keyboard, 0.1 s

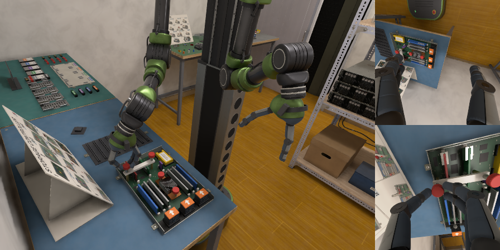R -183 609 609, 1 100 -1, 83 0 55, 21, tips 0 -20 146, 12 18 146, -12 19 146. L 252 398 533, -31 95 5, 66 25 -71, 126, tips 0 75 146, 12 -74 147, -12 -74 146. Base. Camera 702, 4 57 82, 100 -7 0

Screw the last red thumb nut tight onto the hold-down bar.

R> q2 x5 thumb 0 -2 0 index 0 -2 0 middle 0 -1 0
